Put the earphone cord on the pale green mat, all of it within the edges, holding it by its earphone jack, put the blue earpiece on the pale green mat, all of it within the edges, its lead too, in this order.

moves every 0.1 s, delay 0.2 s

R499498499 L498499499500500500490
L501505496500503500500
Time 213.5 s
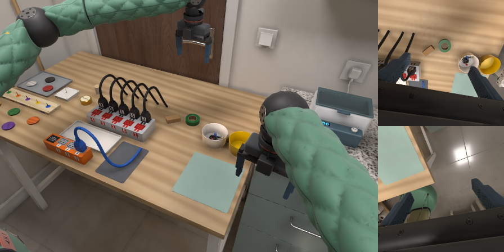C541 R544630344500600500584500446110e538561218 L503611474500600500584500446110e379573449

L506514490500508500477
R498499500 L511525485500513500500
L515532481500516500485
L517535478500518500500e521521497
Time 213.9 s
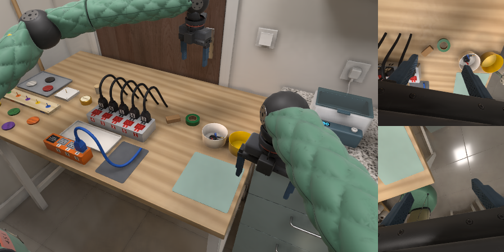C541 R544630344500600500584500446110e538561218 L506618470500600500577500437084e382577450

L517536477500519499484e521521497
L516535478500518499500e522523497
L516536478500518500484e524526496
L517535478500519500500e525525494
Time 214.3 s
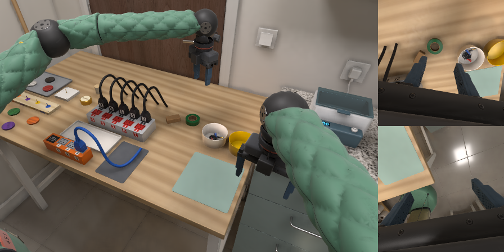C541 R544630344500600500584500446110e538561218 L514634461500600500557500418052e387585449

L517536478500519500489e524525493
L517536478500518499500e524526493
L516535478500518499493e525525492
L516535478500518500500
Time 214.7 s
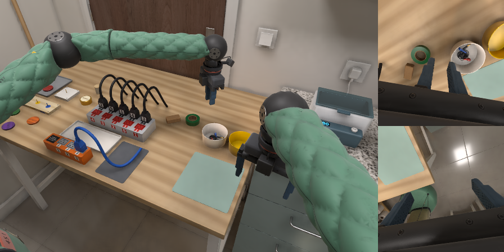C541 R544630344500600500584500446110e538560218 L522651451500600500532500405025e395594448

L516534479500518500496
L514530481500516500500
L511524485500512499500
L506513491500507499500
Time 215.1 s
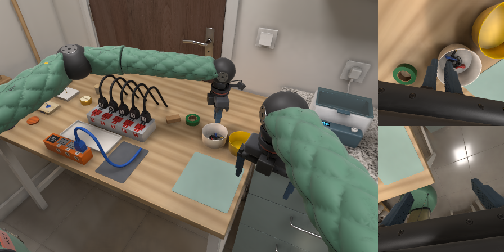C541 R544630344500600500584500446110e538560218 L530666442499600500505500400014e403603445

L501508495500503500500
hold
hold
hold
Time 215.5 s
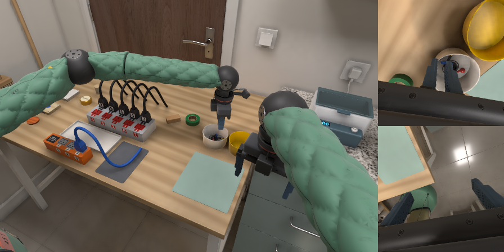C541 R544630344500600500584500446110e538560218 L531668440500600501499501400015e405604444

R499498500
hold
hold
L499508498
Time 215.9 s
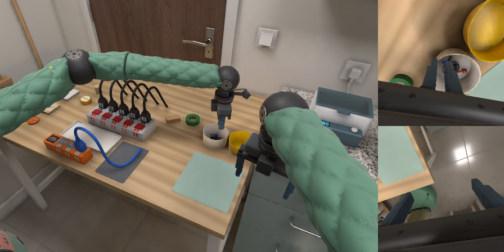C541 R544630344500600500584500446110e538560218 L532668440500600501499501400015e405604443

hold
hold
hold
hold
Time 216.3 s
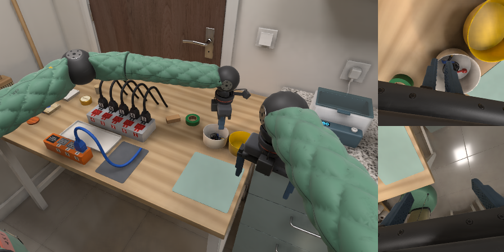C541 R544630344500600500584500446110e538560219 L532668440500600501499501400015e405604443

hold
hold
hold
hold
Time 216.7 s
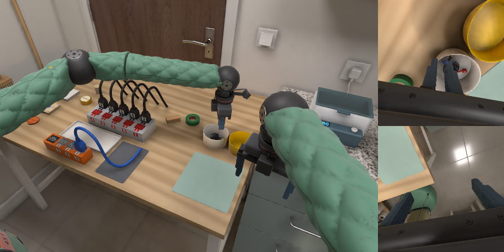C541 R544630344500600500584500446110e538560219 L532668440500600501499501400015e405604443

hold
hold
hold
hold
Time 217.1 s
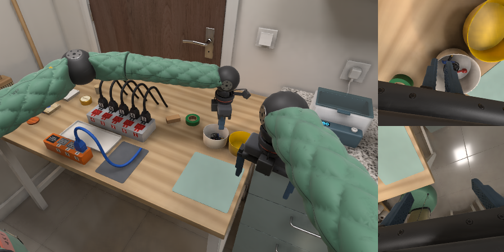C541 R544630344500600500584500446110e538560219 L532668440500600501499501400015e405604443

hold
hold
hold
hold
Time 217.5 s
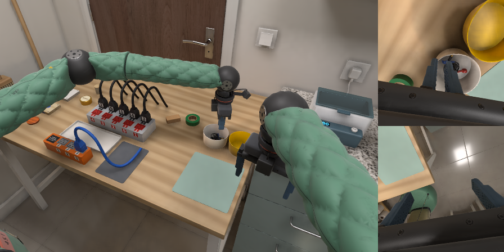C541 R544630344500600500584500446110e538560219 L532668440500600501499501400015e405604443

hold
hold
hold
hold
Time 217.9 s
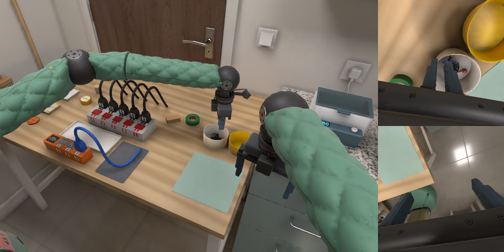C541 R544630344500600500584500446110e538560219 L532668440500600501499501400015e405604443

hold
hold
hold
hold
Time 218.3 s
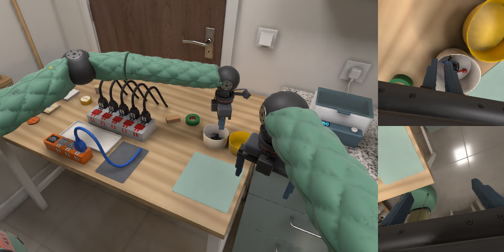C541 R544630344500600500584500446110e538560219 L532668440500600501499501400015e405604443

hold
hold
hold
hold
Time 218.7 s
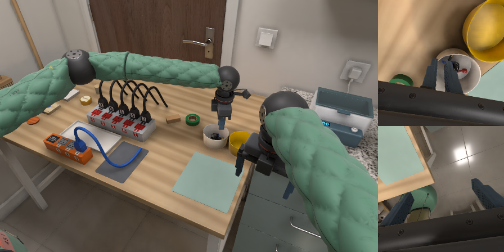C541 R544630344500600500584500446110e538560219 L532668440500600501499501400015e405604443

hold
hold
hold
hold
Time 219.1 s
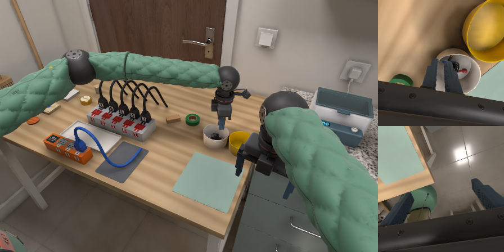C541 R544630344500600500584500446110e538560219 L532668440500600501499501400015e405604443

hold
hold
hold
hold
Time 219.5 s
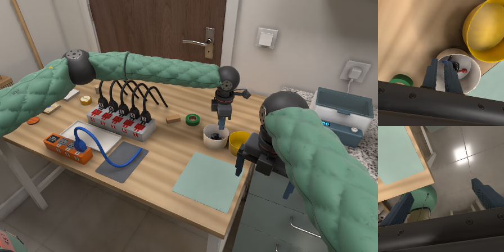C541 R544630344500600500584500446110e538560219 L532668440500600501499501400015e405604443

hold
hold
hold
hold
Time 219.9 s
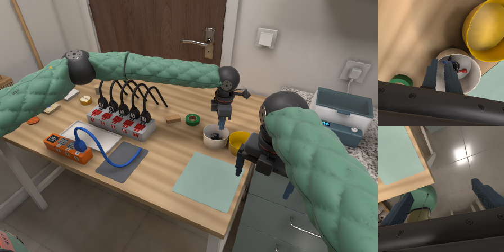C541 R544630344500600500584500446110e538560219 L532668440500600501499501400015e405604443

hold
hold
hold
hold
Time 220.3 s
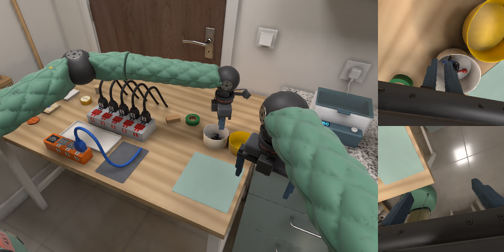C541 R544630344500600500584500446110e538560219 L532668440500600501499501400015e405604443

hold
hold
hold
hold
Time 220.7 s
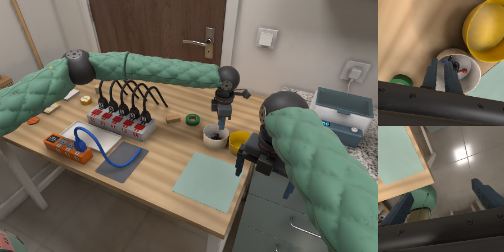C541 R544630344500600500584500446110e538560219 L532668440500600501499501400015e405604443

hold
hold
hold
hold
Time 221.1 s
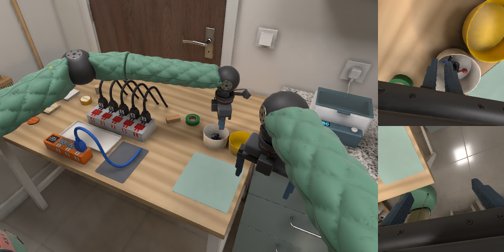C541 R544630344500600500584500446110e538560219 L532668440500600501499501400015e405604443

hold
hold
hold
hold
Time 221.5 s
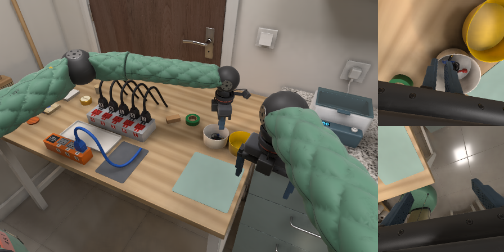C541 R544630344500600500584500446110e538560219 L532668440500600501499501400015e405604443

hold
hold
hold
hold
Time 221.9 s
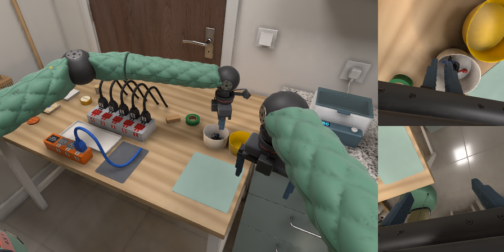C541 R544630344500600500584500446110e538560219 L532668440500600501499501400015e405604443

hold
hold
hold
hold
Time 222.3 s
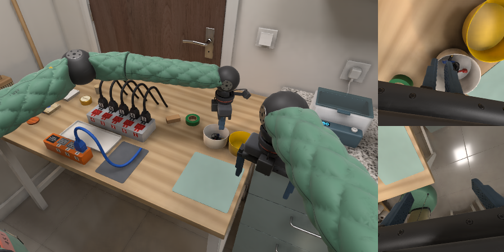C541 R544630344500600500584500446110e538560219 L532668440500600501499501400015e405604443

hold
hold
hold
hold
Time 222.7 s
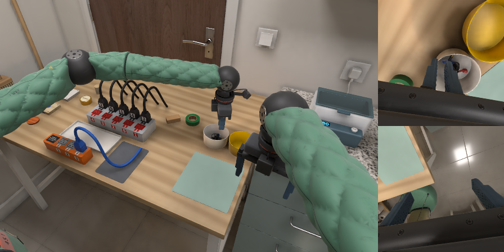C541 R544630344500600500584500446110e538560219 L532668440500600501499501400015e405604443

hold
hold
hold
hold
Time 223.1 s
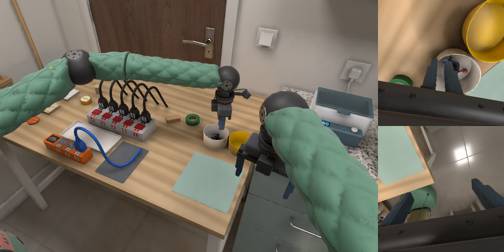C541 R544630344500600500584500446110e538560219 L532668440500600501499501400015e405604443

hold
hold
hold
hold
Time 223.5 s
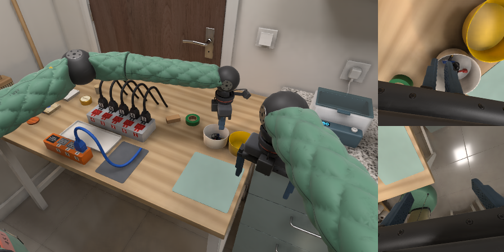C541 R544630344500600500584500446110e538560219 L532668440500600501499501400015e405604443

hold
hold
hold
hold
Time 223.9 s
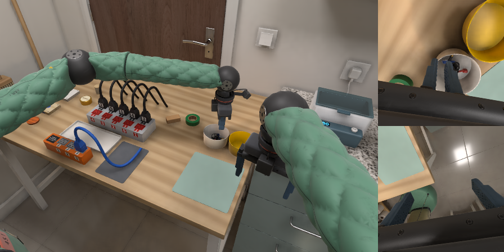C541 R544630344500600500584500446110e538560219 L532668440500600501499501400015e405604443

hold
hold
hold
hold
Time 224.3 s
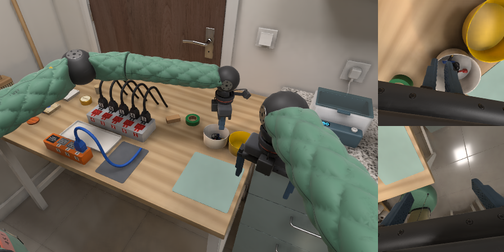C541 R544630344500600500584500446110e538560219 L532668440500600501499501400015e405604443

hold
hold
hold
hold
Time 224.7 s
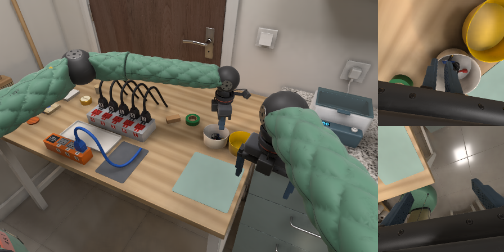C541 R544630344500600500584500446110e538560219 L532668440500600501499501400015e405604443

hold
hold
L497497499e504502497
L497486498e504496496
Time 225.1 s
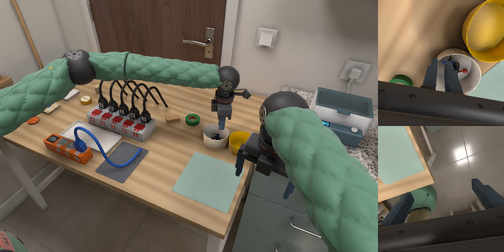C541 R544630344500600500584500446110e538560219 L532668440500600501499501400015e405604443

L496477494e503492496
L494474489
L493478487
L494484486
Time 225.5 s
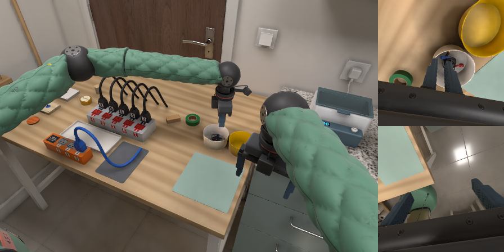C541 R544630344500600500584500446110e538560218 L531661437500600500499500400014e404600443

L496493492
L498498497
hold
hold
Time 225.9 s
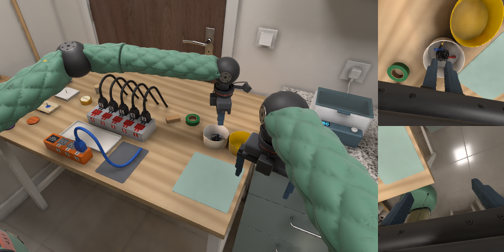C541 R544630344500600500584500446110e538560218 L530657434500600500499500400014e403597444

hold
hold
L498498499
L497497499
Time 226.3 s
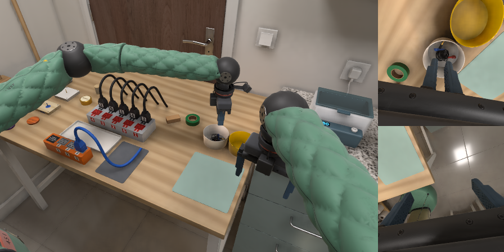C541 R544630344500600500584500446110e538560218 L529657434500600500499500400014e403597444

hold
hold
hold
hold
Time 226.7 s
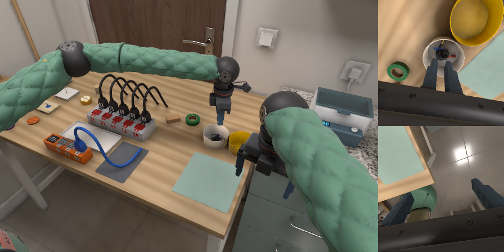C541 R544630344500600500584500446110e538560218 L529657434500600500499500400014e402597444

hold
hold
hold
hold
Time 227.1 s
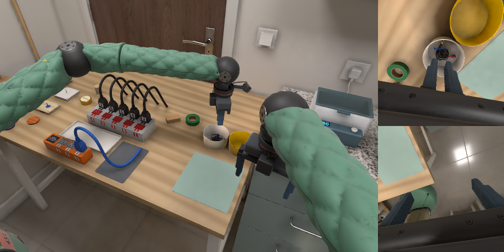C541 R544630344500600500584500446110e538560218 L529657434500600500499500400014e402597444

hold
hold
hold
hold
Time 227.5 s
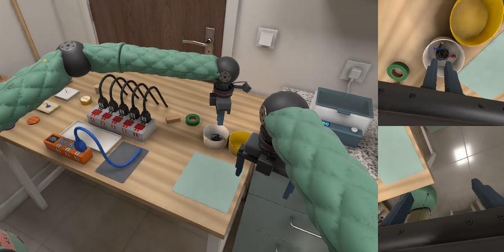C541 R544630344500600500584500446110e538560218 L529657434500600500499500400014e402597444

hold
hold
hold
hold
